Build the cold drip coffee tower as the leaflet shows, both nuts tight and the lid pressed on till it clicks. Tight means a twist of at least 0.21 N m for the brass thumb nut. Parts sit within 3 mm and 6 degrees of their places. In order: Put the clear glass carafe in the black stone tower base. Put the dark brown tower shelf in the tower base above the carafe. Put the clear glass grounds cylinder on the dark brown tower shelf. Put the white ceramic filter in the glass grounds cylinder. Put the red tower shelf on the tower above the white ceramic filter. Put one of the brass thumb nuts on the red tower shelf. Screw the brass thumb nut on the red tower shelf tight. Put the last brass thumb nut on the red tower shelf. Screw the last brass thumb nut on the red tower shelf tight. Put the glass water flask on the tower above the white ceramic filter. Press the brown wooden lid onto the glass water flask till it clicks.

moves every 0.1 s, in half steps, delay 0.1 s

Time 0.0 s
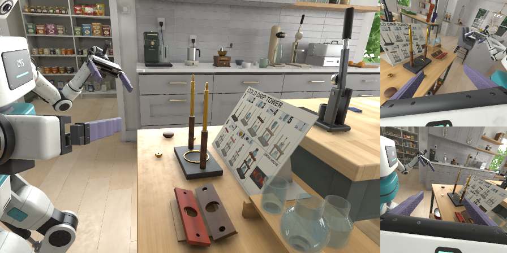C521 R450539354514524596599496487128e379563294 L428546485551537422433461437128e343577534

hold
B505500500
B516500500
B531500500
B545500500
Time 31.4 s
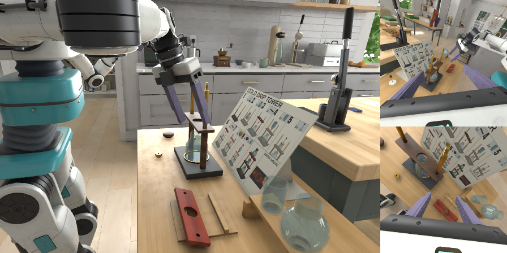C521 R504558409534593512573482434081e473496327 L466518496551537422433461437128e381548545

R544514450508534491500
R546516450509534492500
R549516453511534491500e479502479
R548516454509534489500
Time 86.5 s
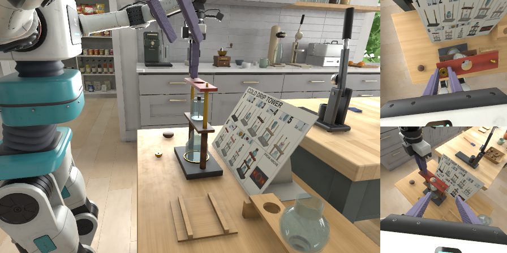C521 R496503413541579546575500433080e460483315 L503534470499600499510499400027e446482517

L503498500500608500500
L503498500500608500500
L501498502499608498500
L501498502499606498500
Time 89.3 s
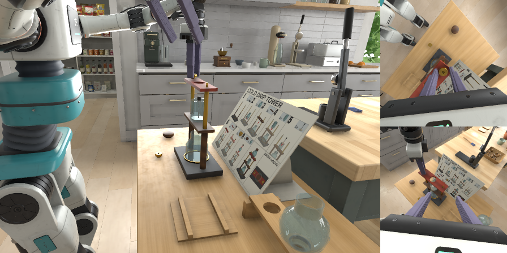C521 R496503413541579546575500433080e460483315 L503534470501600500545500589037e447484517

L500500500500416500500
L500500500500396500500
L500500500500394500500
L499500498500394500500
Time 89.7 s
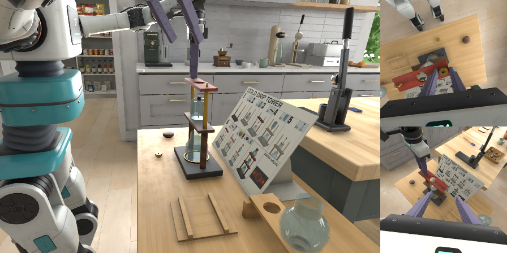C521 R496503413541579546575500433080e460483315 L503534471500600501484499599037e447484516

L499500498500394500500
L500500500500394500500
L500500500500392500500
L500500500500392500500
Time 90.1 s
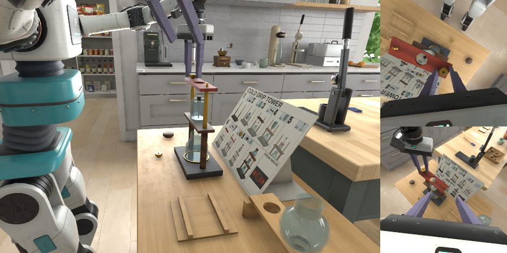C521 R496503413541579546575500433080e460483315 L503534470500600501418499557037e447484516

L500500500500394500500
L500500500500394500500
L500500500500394500500
L500500500500394500500
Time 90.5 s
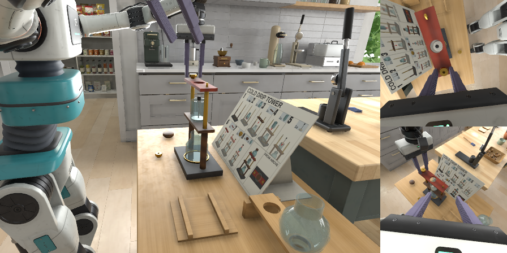C521 R496503413541579546575500433080e460483315 L503534470499600501402499480037e447483516

L500500500500394500500
L500500500500394500500
L500500500502392499500
L500500500502392499500
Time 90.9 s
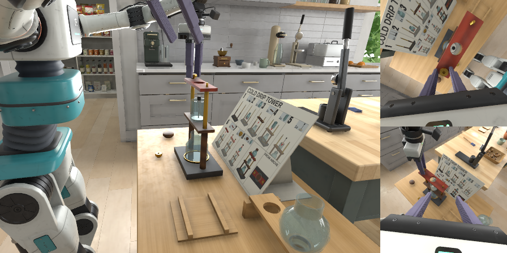C521 R496503413541579546575500433080e460483315 L503534470499600500447499415037e446482516

L500500500500394500500
L500500500499394498500
L500500500500394500500
L500500500500394500500
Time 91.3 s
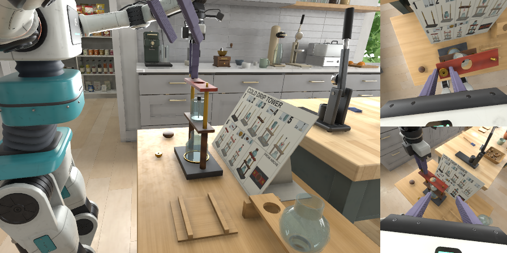C521 R496503413541579546575500433080e460483315 L503534470500600499525500403037e446482517

L500500500500394500500
L500500500500394500500
L500500500500394500500
L500500500500392500500
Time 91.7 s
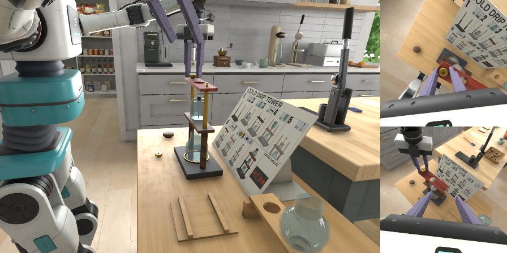C521 R496503413541579546575500433080e460483315 L503534470500600499587499450037e446481517

L500500500500392500500
L500500500500394500500
L500500500500402500500
L500500500500438500500
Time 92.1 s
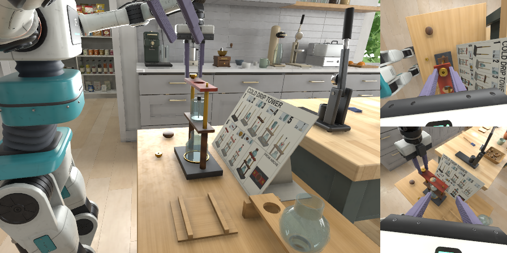C521 R496503413541579546575500433080e460483315 L503534470501600500596499528037e445480517

hold
hold
L500500500498500501480
hold
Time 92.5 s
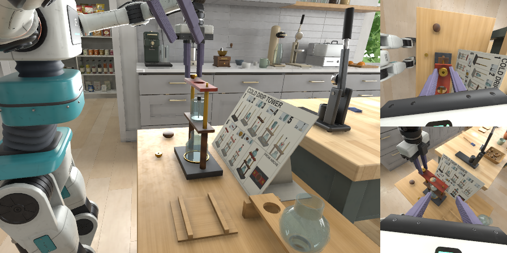C521 R496503413541579546575500433080e460483315 L503534470501600500589499545037e445479517

hold
hold
hold
hold
L503500500502508499500
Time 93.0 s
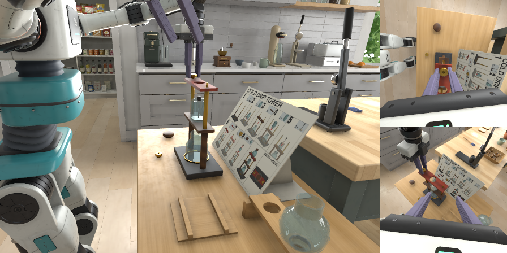C521 R496503413541579546575500433080e460483315 L503534470500600499589500545026e445479517

L503500500502544499500
L503500500500584500500
L503500500500604500500
L502500499500608500500
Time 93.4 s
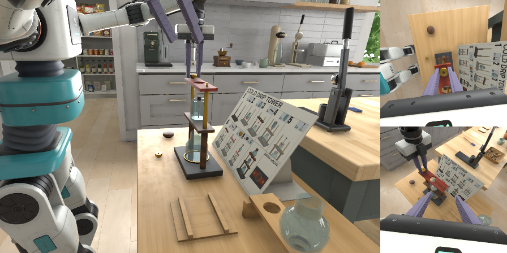C521 R496503413541579546575500433080e460483315 L503534470500600499599500514026e445480517

L502500499500608500500
L503500500500608500500
L503500500500608500500
L500500500500608500500
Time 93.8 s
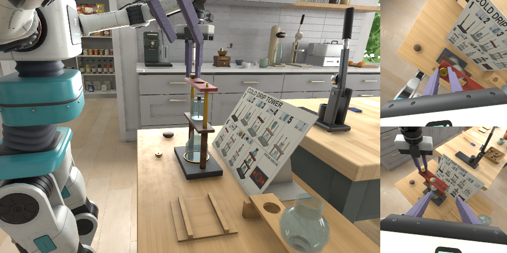C521 R496503413541579546575500433080e460483315 L503534470500600500579500438026e446481517

L500500500500608500500
L500500500500608500500
L501500502500606500500
L501500502500606500500
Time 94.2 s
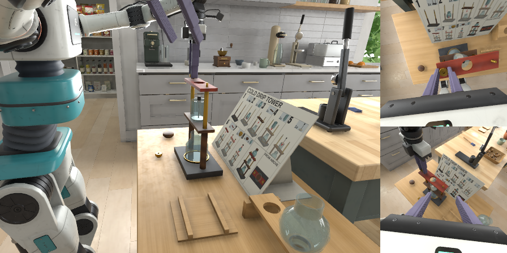C521 R496503413541579546575500433080e460483315 L503534470499600500509500400026e446482517

L501500502500606500500
L501500502500608500500
L501500502500608500500
L501500502500606500500
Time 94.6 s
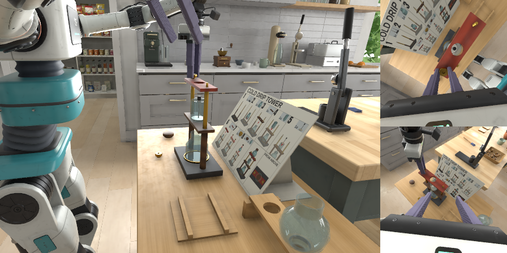C521 R496503413541579546575500433080e460483315 L503534470500600500434500424026e446483516

L501500502500606500500
L501500502500606500500
L501500502500606500500
L501500502500606500500
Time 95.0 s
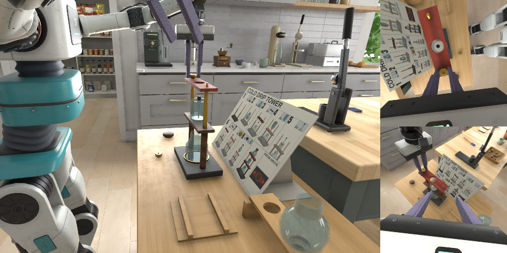C521 R496503413541579546575500433080e460483315 L503534470500600501400500505026e446483516

L501500502500606500500
L501498502500608500500
L501498502500608500500
L503498500500606500500
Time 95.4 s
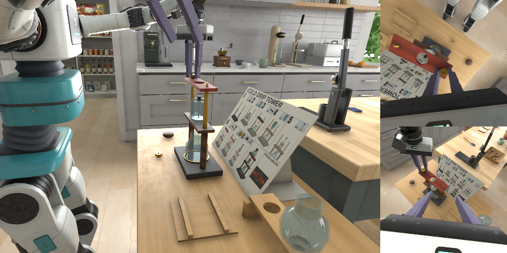C521 R496503413541579546575500433080e460483315 L503535470500600500427500569026e446484517

L503498500500606500500
L503498500500606500500
L503498500502606499500
L503498500502600499500
